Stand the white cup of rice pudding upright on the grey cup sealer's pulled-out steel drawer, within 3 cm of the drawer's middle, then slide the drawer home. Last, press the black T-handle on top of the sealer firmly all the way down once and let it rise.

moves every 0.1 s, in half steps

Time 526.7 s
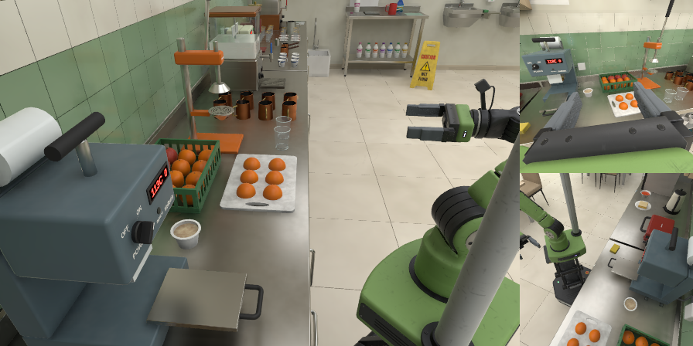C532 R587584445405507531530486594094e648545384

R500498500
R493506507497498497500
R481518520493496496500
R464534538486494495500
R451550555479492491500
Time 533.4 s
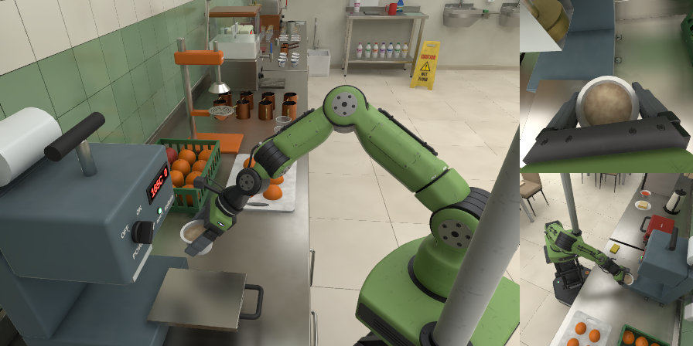C532 R452649411430571493490500599089e544569426

R512486382500484500500
R508492384500484500500
R507498394500486500500
R509502409500488500500
R508510436500492500500
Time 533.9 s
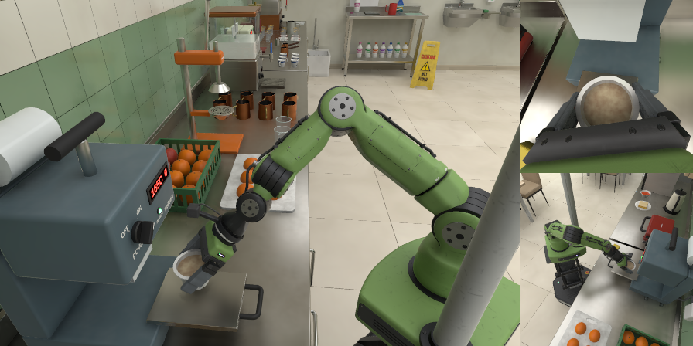C532 R454649383431571485478499597089e539566416

R506520462
R504528484
R503528494
R501516499
R503504500
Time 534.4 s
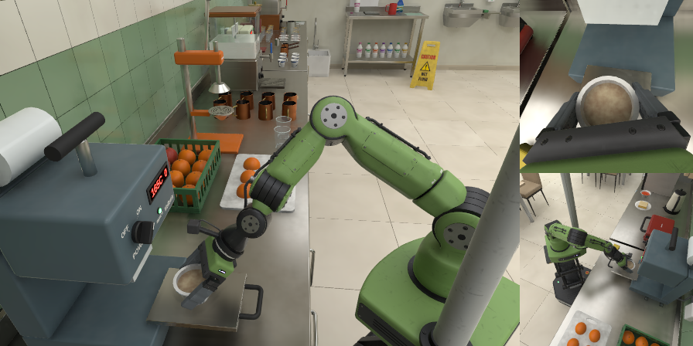C532 R454656380431571484477500597089e535570414

hold
hold
R503498500500500500510
hold
hold
R503498500
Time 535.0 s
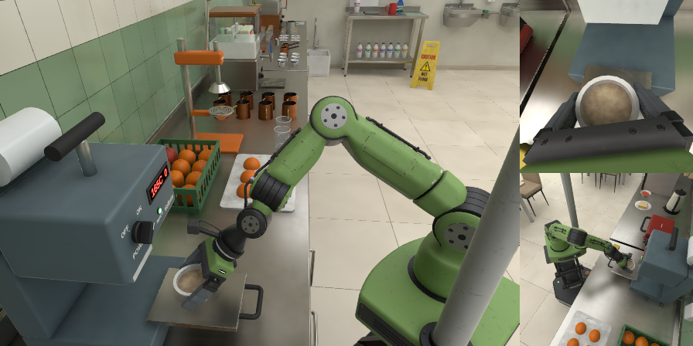C532 R454656380431571484477500597094e535570414

R514496502
R531494508
R557492510
R585492512500498500500
R603494507500494497484
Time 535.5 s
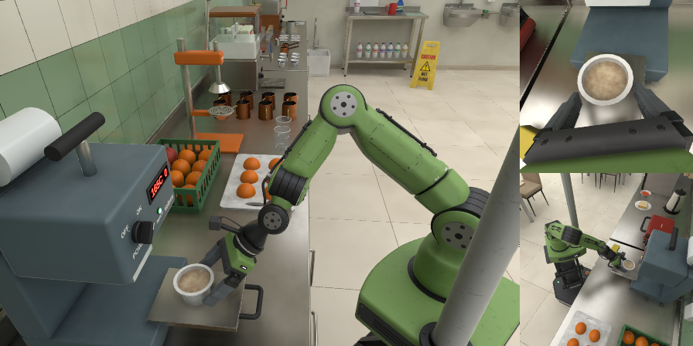C532 R467655382431571484476500597094e540566418

R612496496501488493500
R613500486503484491460
R614502481504482490460
R607518480504482490460
R597542482504482490460
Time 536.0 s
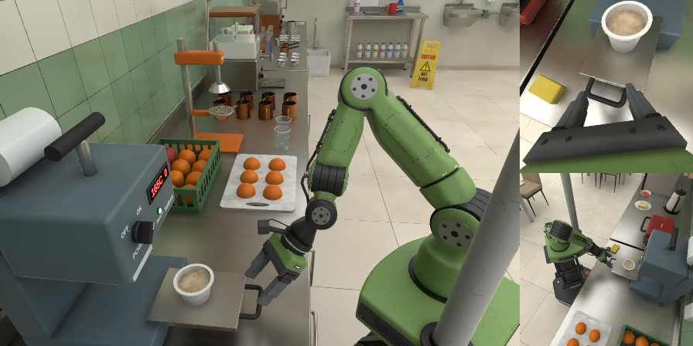C532 R496658379440576477463499593061e550558422

R569554488503484491460
R531548496500490494460
R492530500499496499460e487544526
R463514504499498501464
R441510499497498503500
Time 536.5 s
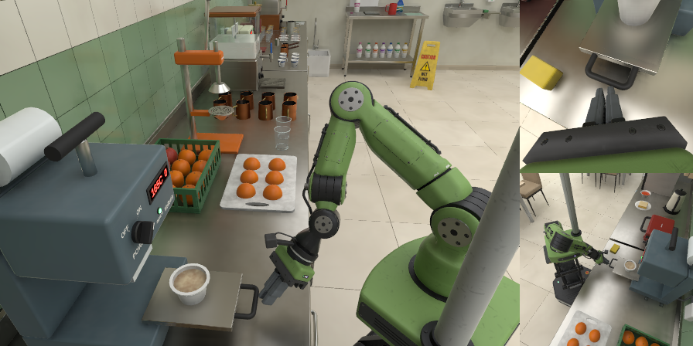C532 R497667379443577473457499590000e548568428

R417506501496498507500
R408500507495500509500
R408496509493500510500
R410494511495500511500
R413494511496500513500
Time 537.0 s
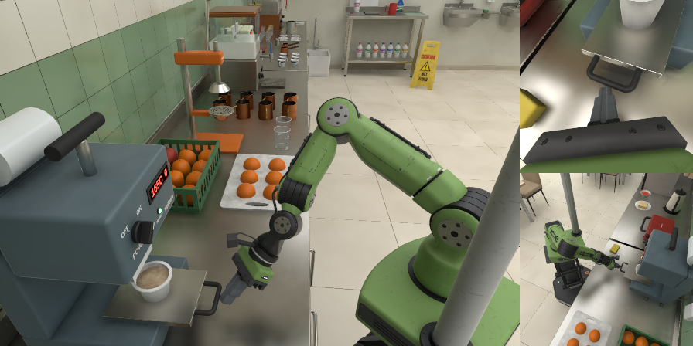C532 R473668381437572469456501590000e542577429

R424494510497502511500
R442494509497502509500
R461492507497502506500
R469492506497502506500
R479494505
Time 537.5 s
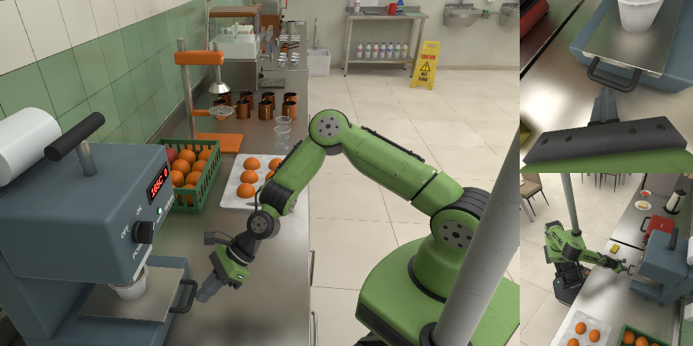C532 R460668382434568467456501590000e538584428

hold
hold
R507478501500502506500
R521460501500504508500
R525420499499508513500
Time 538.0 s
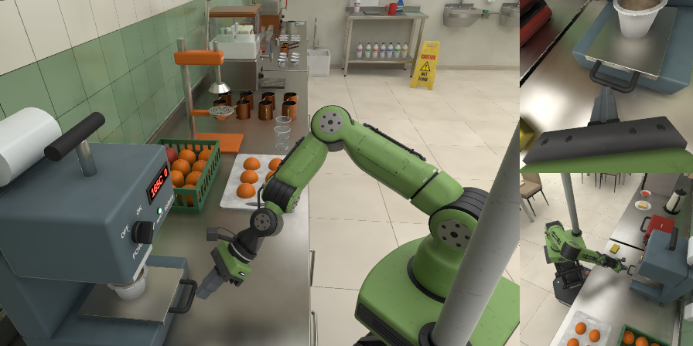C532 R462663382431565468458500591000e540582429

R527400498497508511500
R513386495496508513500
R500384497496508513500
R496384499497508511500
R496384499497508511500e545432476
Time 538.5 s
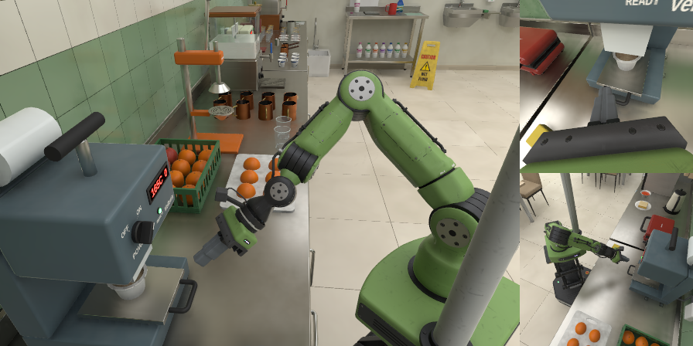C532 R463634382422556472465498594000e550561425

R497382497496508513500
R499382499496508513500
R497380500496508513500
R496382499496508513500
R496382499498508514500
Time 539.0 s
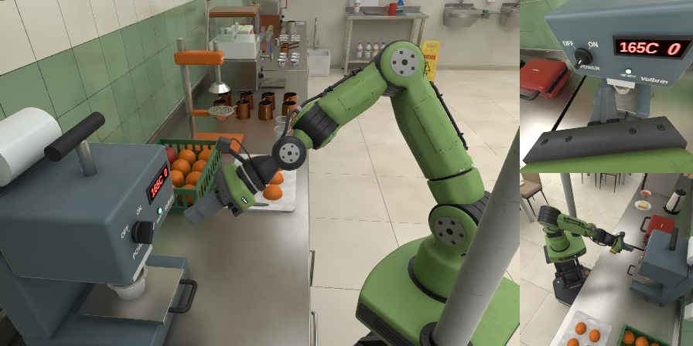C532 R461603381414546477473498596000e563545417

R494382500498510514500
R490382499496510513500
R484384499496508513500
R475386501496508513500
R463388504496508513500
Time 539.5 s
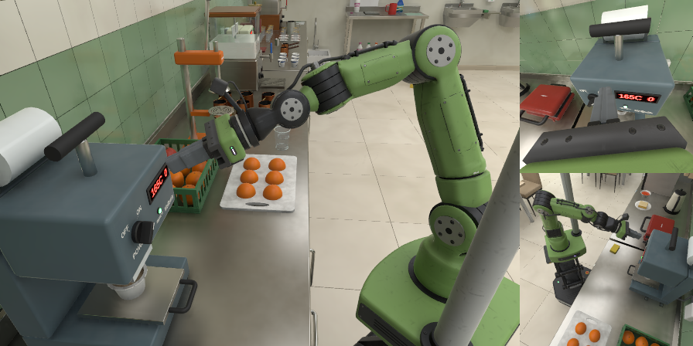C532 R456573382408536483481498598000e572536407

R449396504498508514500
R434410506498508514500
R415430508498508514500
R401448511496510513500
R396464511496510513500
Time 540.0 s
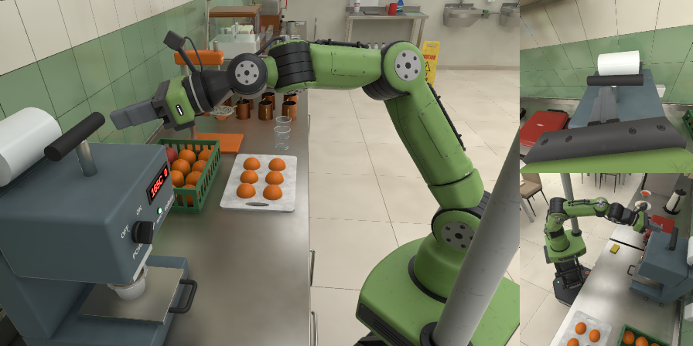C532 R434554384404525489488499599000e557542403

R397474510498510514500
R408490509499508513500
R428506506499506510500
R459530502
R486548500
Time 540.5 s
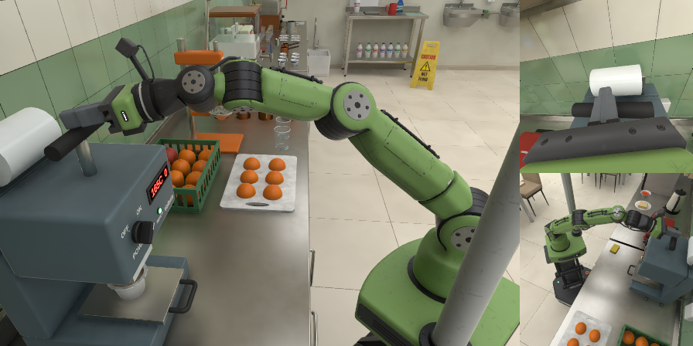C532 R415556385402517493493500600000e537557395

R500558503
R503568503
R503562503
R501552501
R501544501
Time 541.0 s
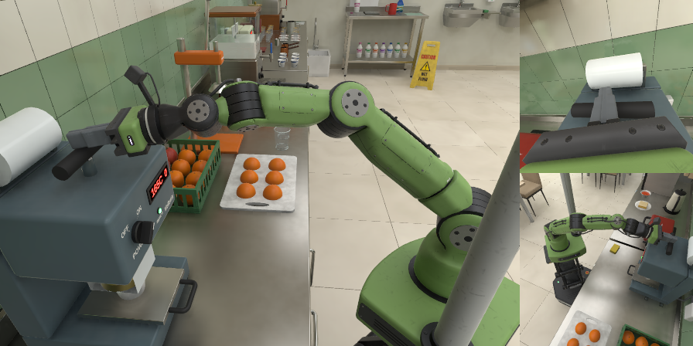C532 R415564385401513493493501600000e537559400

R501542501
R501546501
R500498500500500500510
R500498500500500497505
R500504500500500497500
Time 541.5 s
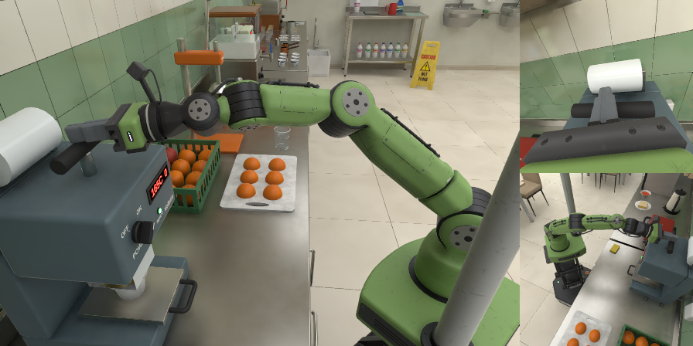C532 R415562385401510493493501600000e537559401

hold
hold
hold
R500516500
R500514500
R500512500
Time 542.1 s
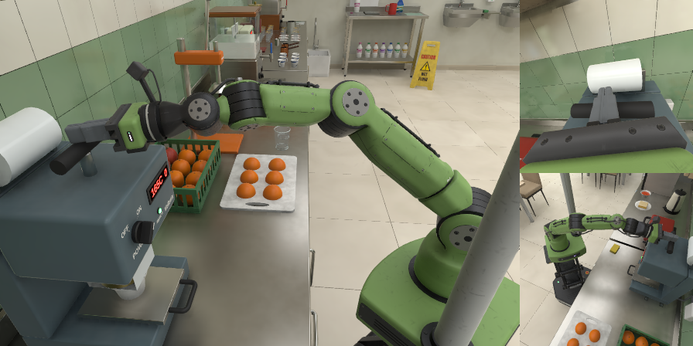C532 R415561386401510493493501600000e537559401

R500512500
hold
R500512500
R500512500
R500510500
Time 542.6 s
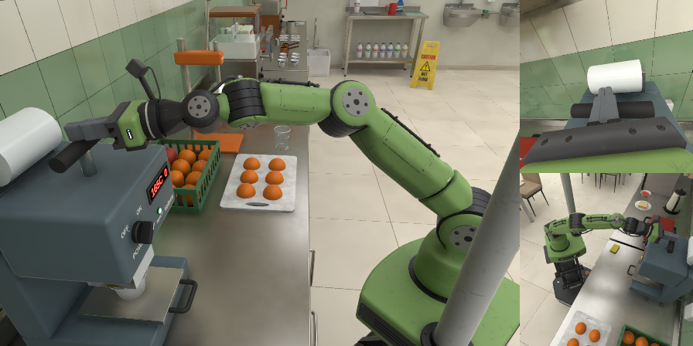C532 R415560386401511493493501600000e537559400

R500510500
hold
hold
hold
R500520500
R501528499
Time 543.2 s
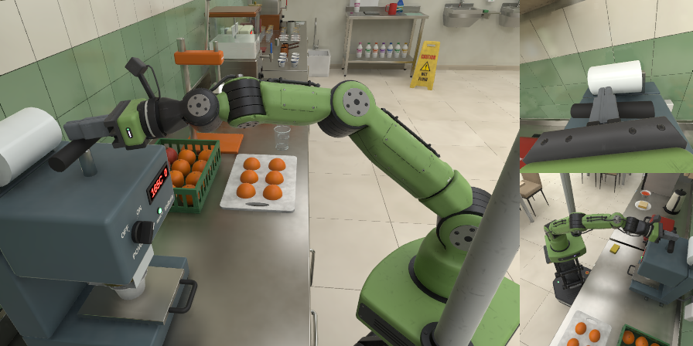C532 R415560386401511493493501600000e537559400

R501534499
R503536500
R503538500
R503538500
hold
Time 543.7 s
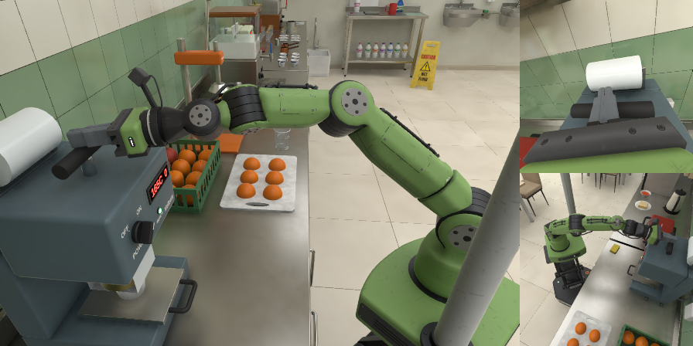C532 R415564386401509493494501600000e537559402

R503528500
hold
hold
R501532499
R503538500
R503544500
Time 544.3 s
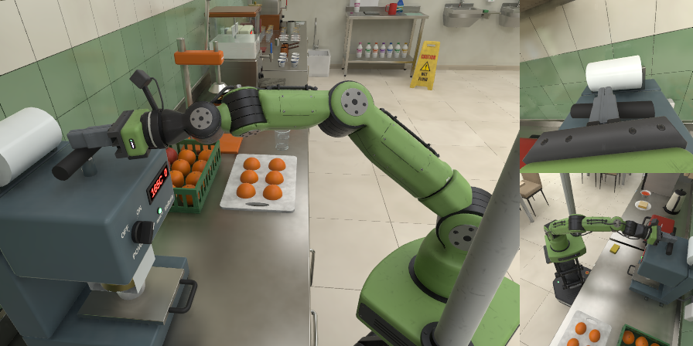C532 R416564386400508494494501600000e537560402

R501550501
hold
R500498500500500500500
hold
hold
